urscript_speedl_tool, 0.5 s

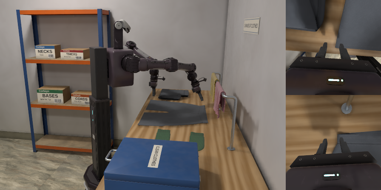R 495 606 2131, 42 91 -7, -17 0 -99, 40. L 101 616 2315, 1 100 0, -17 0 -99, 39. Base. Camera 674, 0 26 97, 100 0 0

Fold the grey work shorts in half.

speedl(in_tool([-0.013, 0.063, 0.036, 0.00, 0.01, 0.03]), a=5) # right
rq_move(163) # right
speedl(in_tool([-0.008, 0.048, 0.033, 0.00, 0.00, 0.02]), a=5) # left
rq_move(164) # left
set_base([0.000, 0.000, 0.000])
